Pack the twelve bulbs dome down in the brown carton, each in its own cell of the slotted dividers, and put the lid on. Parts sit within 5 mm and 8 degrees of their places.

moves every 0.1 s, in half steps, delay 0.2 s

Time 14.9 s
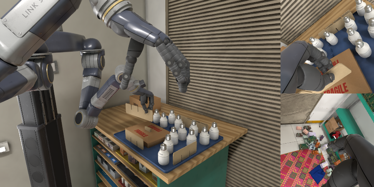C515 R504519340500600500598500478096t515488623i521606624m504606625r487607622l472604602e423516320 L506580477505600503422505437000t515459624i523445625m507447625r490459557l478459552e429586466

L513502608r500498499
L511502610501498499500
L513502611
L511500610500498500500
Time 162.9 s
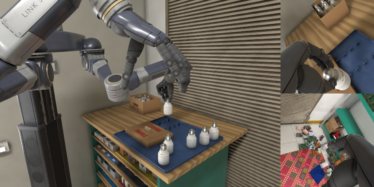C515 R504519340500600500598500478096t515488623i521606624m504606625r487607622l472604602e422516320 L534573501507600503543500410019t515470624i524437625m506436625r490458556l478458551e476541438

L484502607500492500500t501490497
L484500607501492499500t501492498i499504499m500505499
L486502606501494499500t501491498i499505499
L486502606501494501500t500492498i499504499
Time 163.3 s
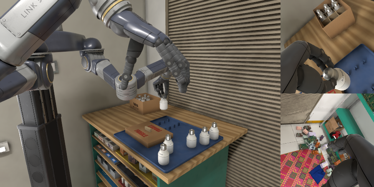C515 R504519340500600500598500478096t515488623i521606624m504606625r487607622l472604602e422516320 L531574524507600504548500412019t515470624i524437625m506436625r490457556l478458551e486542446

L483500606501494501500m500505498
L484500604501494499500
L486502606501494499500t501491498e543492566
L486502606501494499500t501489497i499505498m500506497e542488573
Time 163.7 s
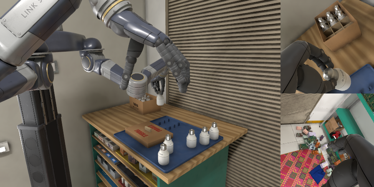C515 R504519340500600500598500478096t515488623i521606624m504606625r487607622l472604602e422516320 L528574547507600504552500414019t515471624i524437626m506436626r490457556l478458551e497542460

L484502604500494500500t501488497e538490580
L484502604500492500500e533490583
L484500607501492499500e527488586
L483500606501494499500e522488589
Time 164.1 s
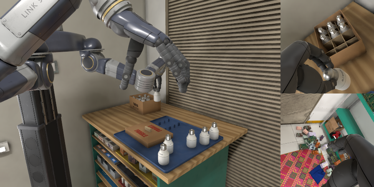C515 R504519340500600500598500478096t515488623i521606624m504606625r487607622l472604602e422516320 L525575570506600504556500417019t515471624i523437625m506437625r490457556l478458551e505540477

L484500604501494499500e515488591
L486502603501494499500e508488593
L484502601501494499500e502484596
L484500599501494499500
